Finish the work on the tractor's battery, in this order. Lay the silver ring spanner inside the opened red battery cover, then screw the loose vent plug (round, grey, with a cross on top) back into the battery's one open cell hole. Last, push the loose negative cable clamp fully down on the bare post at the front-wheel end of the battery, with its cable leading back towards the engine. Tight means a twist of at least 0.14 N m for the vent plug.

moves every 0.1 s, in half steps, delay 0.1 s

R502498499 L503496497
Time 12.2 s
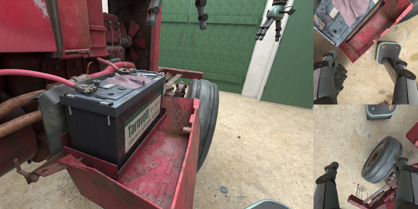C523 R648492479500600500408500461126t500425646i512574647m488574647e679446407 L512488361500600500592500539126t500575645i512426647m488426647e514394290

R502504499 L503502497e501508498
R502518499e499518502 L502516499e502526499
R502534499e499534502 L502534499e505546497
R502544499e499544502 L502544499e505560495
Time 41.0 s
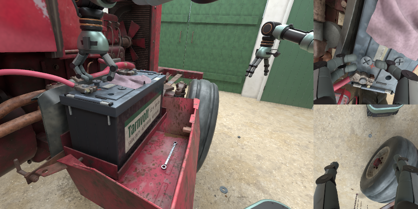C523 R648539479501600500408500461126t500425646i512574647m488574647e679494407 L452534375500600500599500488037t500528630i512474631m488474630e518468330

hold
Lt500494500i500506500m500505501
L502498501
Li500506499m500505500
Li500506500m500506500
Lt500498500i500505500m500506500
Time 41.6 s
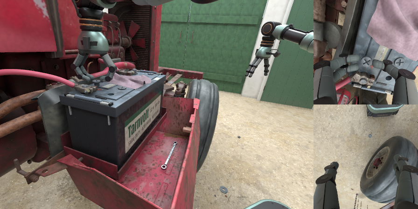C523 R648539479501600500408500461126t500425646i512574647m488574647e679494407 L452534375500600500599500488026t500522630i512480631m488479631e518468330

L504496499t500498500i500505500m500505500
Lt500497500i500506500m500506500
Lt500496500i500505500m500506500
Lt500501500i500505500m500501500
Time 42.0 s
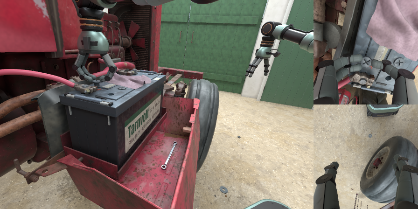C523 R648539479501600500408500461126t500425646i512574647m488574647e679494407 L452534375500600500599500488017t500520630i512487631m488485632e518468330

Lt500499499i500501499m500502499
Lt500497498i500502498m500503498
Lt500495498i500502498m500503498
hold
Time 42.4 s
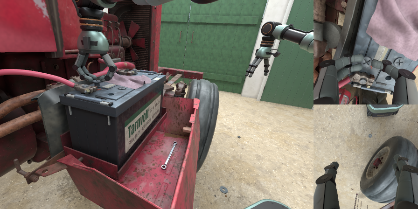C523 R648539479501600500408500461126t500425646i512574647m488574647e679494407 L452534375500600500599500488017t500520630i512488631m488485631e518468330

hold
Lm500504498
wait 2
L502488499t500494497i500504498m500505498
L503478497500496500500
L506472491500482500500t500493496i500505497m500507497
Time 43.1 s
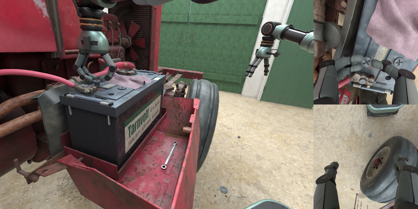C523 R648539479501600500408500461126t500425646i512574647m488574647e679494407 L452533375500600500599500489017t500520630i512487631m488485631e518467329

L512476487500466500500
L520486481500448500500
L523492475500434500500t500492496i500506498
L524496473500430500500
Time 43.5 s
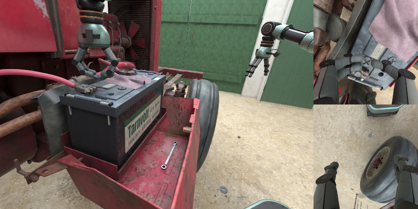C523 R648539479500600500408500461126t500425646i512574647m488574647e679494407 L455529372500600499598500518017t500520630i512487631m488485631e517467321

L521496475500430500500
L523498475502428501500i500506497
L523498475502428499500
L524496473501428498500
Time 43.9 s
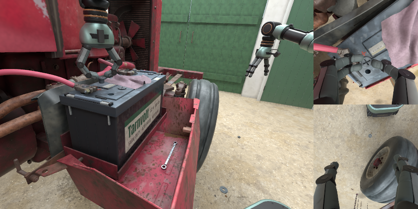C523 R648539479501600500408500461126t500425646i512574647m488574647e679494407 L459529367499600500577501564017t500520630i512488631m488485631e517465311

L524496473500428500500
L523498475500428500500
L524498473500428500500
L521496475500430500500
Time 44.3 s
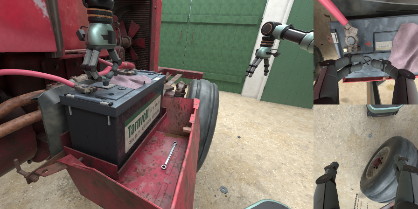C523 R648539479501600500408500461126t500425646i512574647m488574647e679494407 L464529362500600500535500594017t500520630i512488631m488485631e516459302

L521496475500430500500
L521500477501432498500
L518504480501440498500
L512512487500454500500
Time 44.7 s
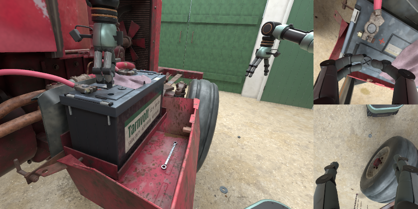C523 R648539479501600500408500461126t500425646i512574647m488574647e679494407 L468530357500600500486500599017t500520630i512488631m488485631e515451296

L506516493500470500500
L504512499500486500500
L502502499
hold
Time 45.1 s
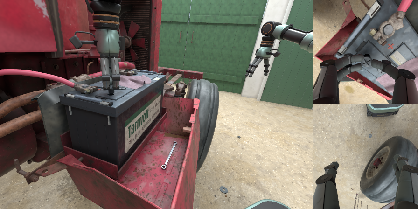C523 R648539479501600500408500461126t500425646i512574647m488574647e679494407 L468533356500600500468500595017t500520630i512488631m488485631e515453295

hold
hold
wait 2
L501496498
hold
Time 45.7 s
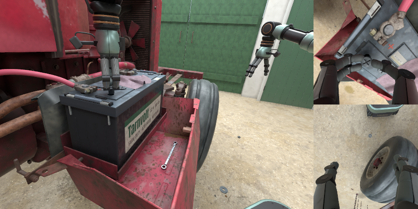C523 R648539479501600500408500461126t500425646i512574647m488574647e679494407 L468533356500600500468500595017t500520630i512488631m488485631e515453296

hold
hold
L504502499
L504508501
L502510501
